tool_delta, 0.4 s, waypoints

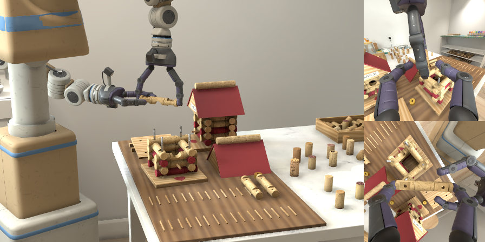R -71 443 1703, -7 99 -14, -91 0 41, 113, tips 0 -65 146, 0 64 147. L -107 449 1719, 92 0 -39, -39 0 -92, 48, tips 0 33 146, 0 -32 146. Base. Camera 658, 0 29 96, 100 1 0

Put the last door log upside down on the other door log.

R511484511503500483485t500537501i500442494 L500500354500500500499t500500500i500500500 B500500500
